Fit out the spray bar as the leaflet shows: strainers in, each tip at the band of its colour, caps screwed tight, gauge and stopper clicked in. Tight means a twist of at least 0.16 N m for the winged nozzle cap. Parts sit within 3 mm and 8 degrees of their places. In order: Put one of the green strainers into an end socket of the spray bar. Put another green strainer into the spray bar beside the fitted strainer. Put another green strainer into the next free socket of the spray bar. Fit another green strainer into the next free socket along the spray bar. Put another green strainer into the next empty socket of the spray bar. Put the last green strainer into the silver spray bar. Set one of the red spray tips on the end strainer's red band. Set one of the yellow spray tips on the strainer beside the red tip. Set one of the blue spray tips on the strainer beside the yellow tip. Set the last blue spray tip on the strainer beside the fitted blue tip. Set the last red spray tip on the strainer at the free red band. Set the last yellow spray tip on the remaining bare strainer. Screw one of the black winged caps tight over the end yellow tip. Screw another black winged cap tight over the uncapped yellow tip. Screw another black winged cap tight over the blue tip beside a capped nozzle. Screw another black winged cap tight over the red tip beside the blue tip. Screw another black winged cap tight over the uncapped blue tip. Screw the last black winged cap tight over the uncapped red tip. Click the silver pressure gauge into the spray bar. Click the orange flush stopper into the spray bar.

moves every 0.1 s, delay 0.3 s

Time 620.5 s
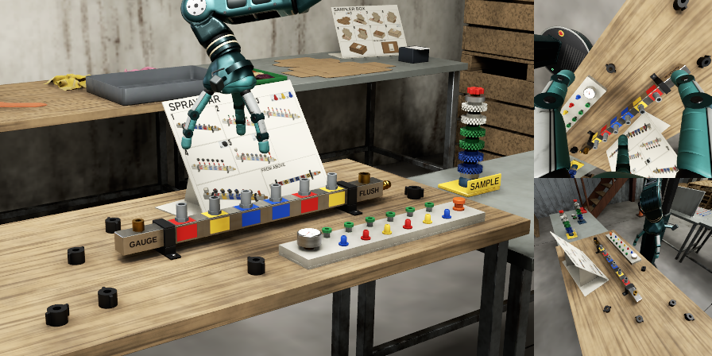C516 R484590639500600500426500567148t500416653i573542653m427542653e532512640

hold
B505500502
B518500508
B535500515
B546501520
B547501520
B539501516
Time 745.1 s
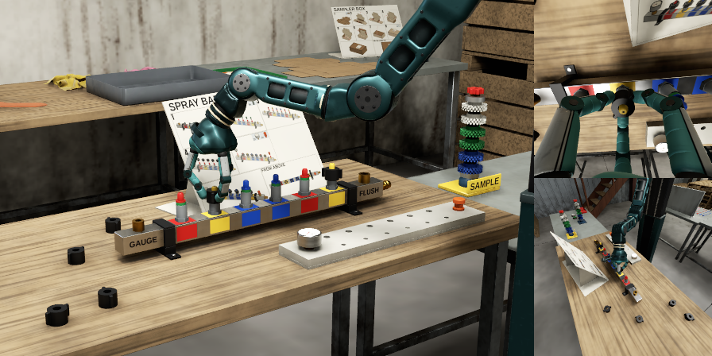C516 R473630681500600500600500500029t500477652i520511652m480512652e552573658

R486497506t500491500i508505500m496503499
R478498503t500491500i511506500m495503498
R477498504t500492500i507504500m498501498
R481499509
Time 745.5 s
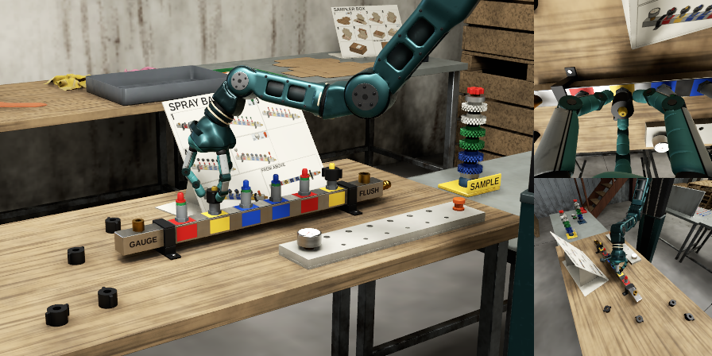C516 R472629683501600500600499500038t500475652i522513652m473515653e551572659

R487500517m502499499
R493500523m504498499
R502499525m505497499
R511501522m505497499
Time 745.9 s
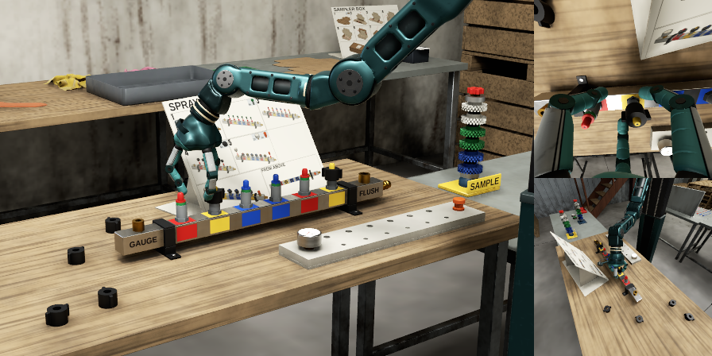C516 R464629685501600500600499500057t500465652i531518652m465520652e543565662

R520502515m503498500
R525502506m502499500
R525501495
R523501486m499500501
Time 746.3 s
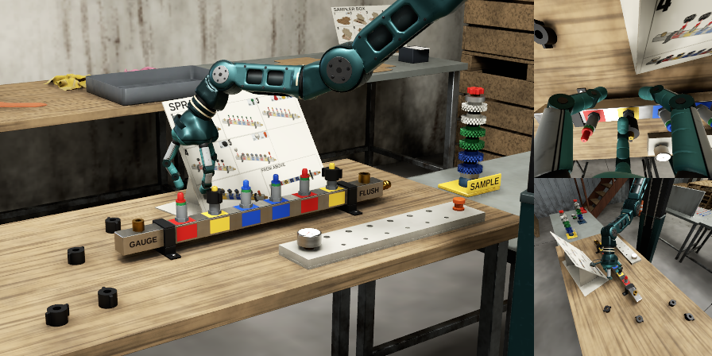C516 R463628694500600500600500499054t500465652i531518652m469518651e541561667

R515502481
R506502480m496502502
R496502481m495503502
R487502481m494504502
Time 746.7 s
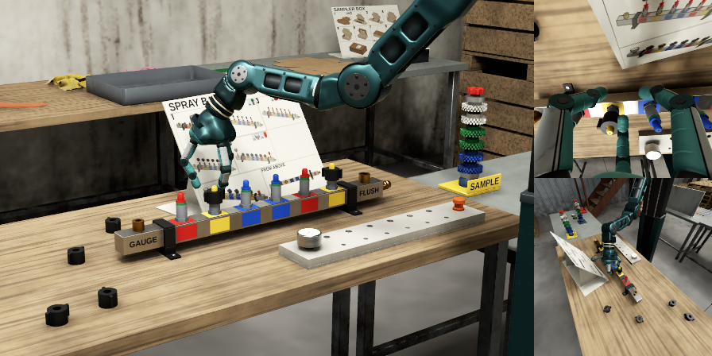C516 R473628693499600500600501499051t500465652i531518652m473516651e550569664

R479500484m496503501
R475500490
R477500498
R482499506m504498499
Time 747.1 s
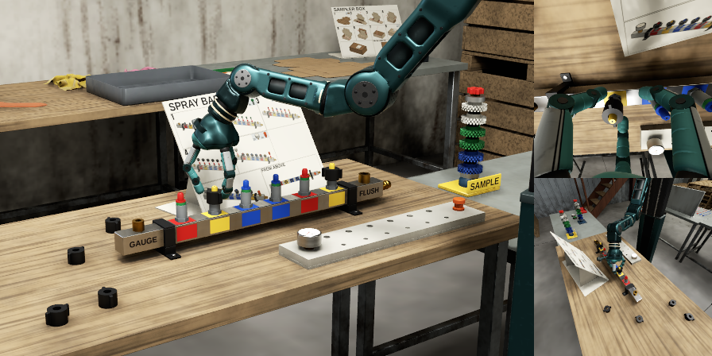C516 R473629686501600500600499500056t500465652i531518652m467519653e551571661

R488499515m505497499
R493499522m506497499
R501500524m507496498
R510501523
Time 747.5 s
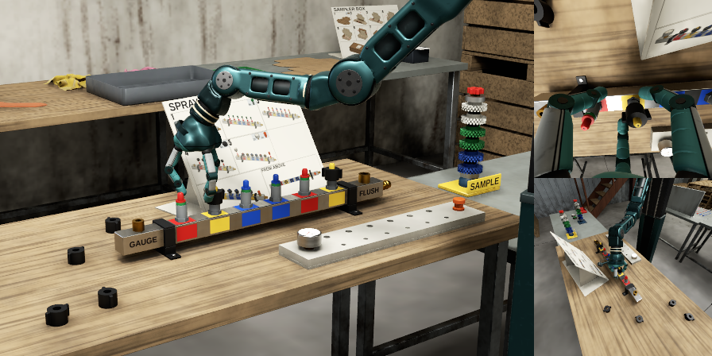C516 R464629685501600500600499500058t500465652i531518652m464521654e543565662

R519502516m505497499
R524502507m502499500
R525501496
R523501487
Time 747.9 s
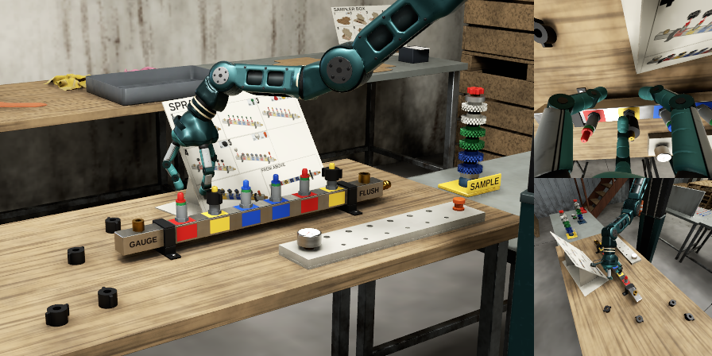C516 R463629694500600500600500499054t500465652i531518652m470517652e541561667

R515502482m497502501
R506502481m496503501
R497502480m494503501
R489501481m493504502
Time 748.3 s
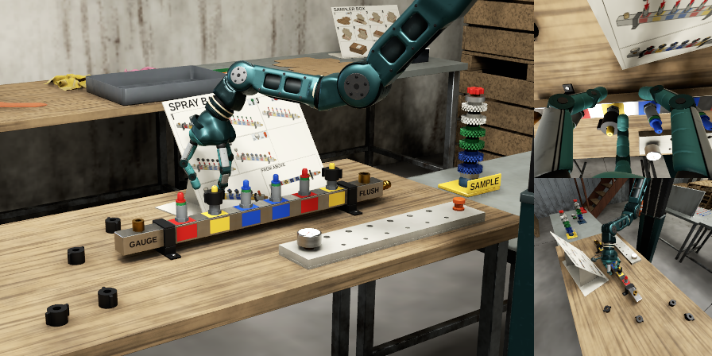C516 R473629694499600500600501499050t500465652i531518652m474515651e550569664

R483500484m494503502
R481500489
R483500494
R488500499m504498499
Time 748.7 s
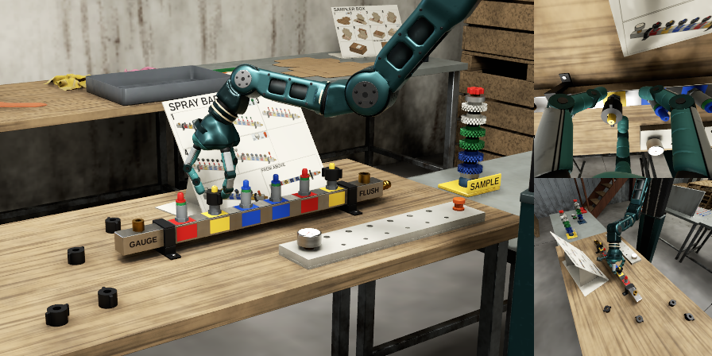C516 R473629687500600500600500500055t500465652i531518652m468519653e551571661

Rm505497499
R495499500m508495498
R494499499m510494498
Rm511493497
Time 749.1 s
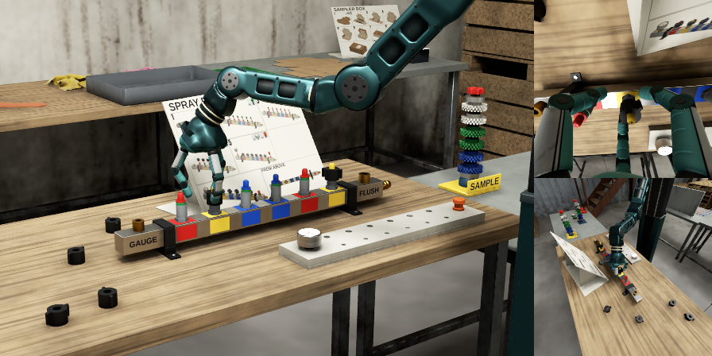C516 R468630684501600500600499501060t500465652i531518652m462522654e546568661

Rm513493497
R492499502m514492497
R489498503m515492497
R488498503m516491496
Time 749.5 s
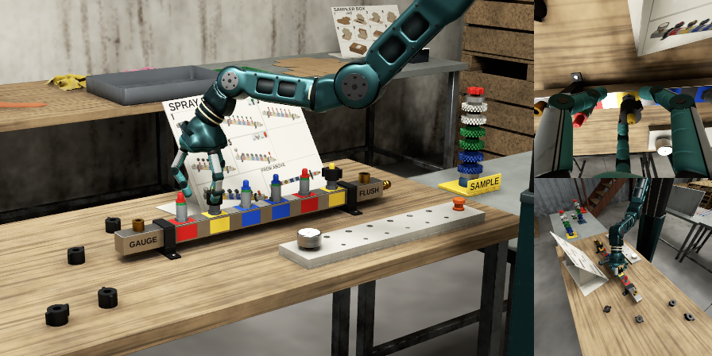C516 R468630684501600500600499501060t500465652i531518652m462522654e546568661

Rm518490496
Rm520488495
R490498502m522487494
R491498502m523486493
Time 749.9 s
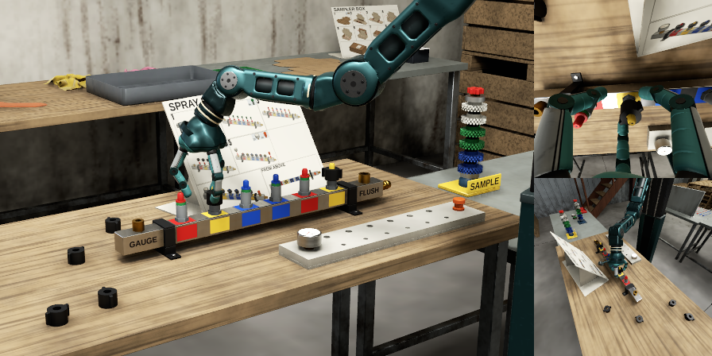C516 R467630684502600500600498501061t500465652i531518652m461523654e544566661

R496496499m525486493
R501493495m526485492
R500489496m524486492
R497485500t500502500i498499500m510494496
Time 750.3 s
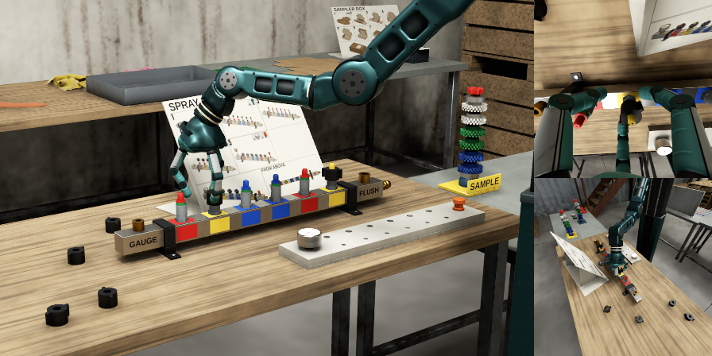C516 R467630684502600500600498502060t500465652i531518652m461522653e544566661

R496480503i497498499m506497498
R499477505t500506499i492495498m508495498
R510478509t500507498i491495497m505497499
R519477515t500508498i491495498m505497499
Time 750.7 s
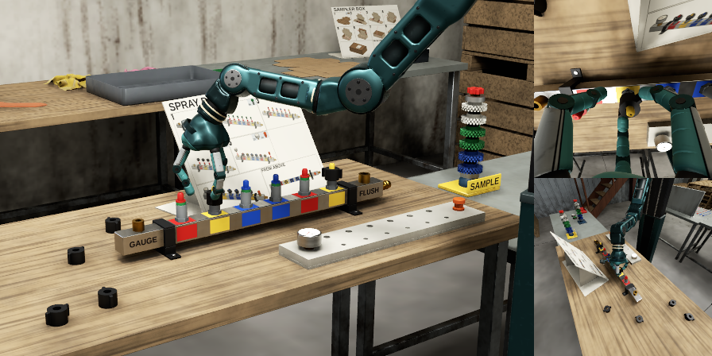C516 R469627682501600500600499501052t500465652i531518652m471517652e548570659

R529481523500501500500t500498501i504502502m494503502
R537488528
R541497531
R540503532500501499500
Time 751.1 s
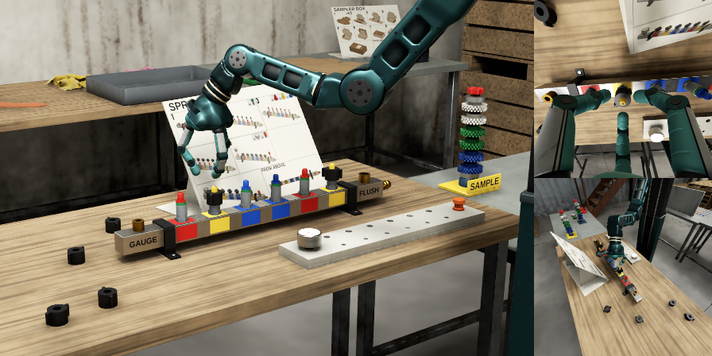C516 R472617686500600500600500500035t500472651i522513650m479512650e550571661

R535506528
R528506523
R519505516
R512503509
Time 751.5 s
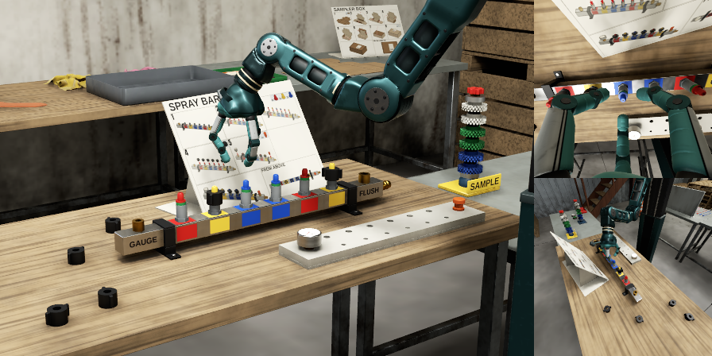C516 R489615699499600500600501499047t500468652i528516653m473516652e560576664

R506501504
hold
hold
R499500500
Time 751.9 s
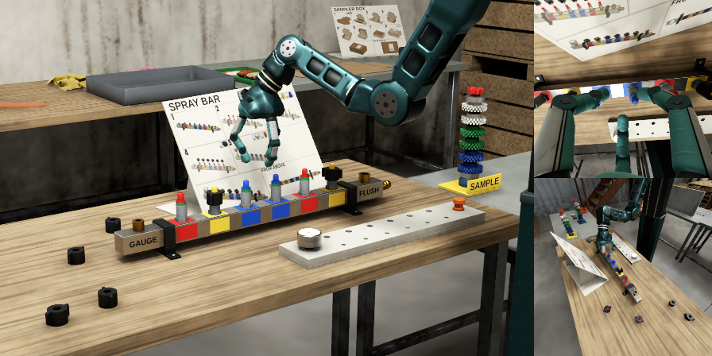C516 R498617706500600500600500498047t500468652i528516653m472516652e566578666

hold
hold
B498500504
B492500515
B483500531
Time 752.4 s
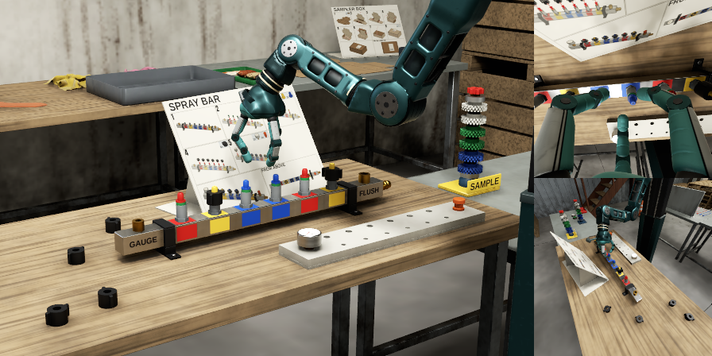C516 R499617706500600500600500498047t500468652i528516653m472516652e566578666

B474499546
R502498496 B466498557
B462498564
B460498567
